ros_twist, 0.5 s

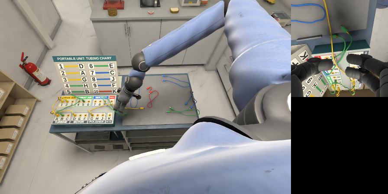R 568 -65 142, 23 37 -90, -81 59 4, 25, tips 0 -24 159, 15 23 160, -15 23 160. Base. Head -25 58. Camera 119 -36 900, 47 -22 -85, -43 -90 0

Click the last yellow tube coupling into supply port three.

twist: {linear: {x: -0.027, y: -0.158, z: -0.145}, angular: {x: -0.66, y: 0.31, z: 0.39}}
gripper: {position: 0.025}
thumb: {thumb_x: 0.000, thumb_y: 0.000, thumb_z: 0.000}
index: {index_x: 0.000, index_y: 0.000, index_z: 0.000}
middle: {middle_x: 0.000, middle_y: 0.000, middle_z: 0.000}
cmd_vel: {linear: {x: 0.000, y: 0.000}, angular: {z: 0.000}}
head: {pan: 0.00, tilt: 0.00}
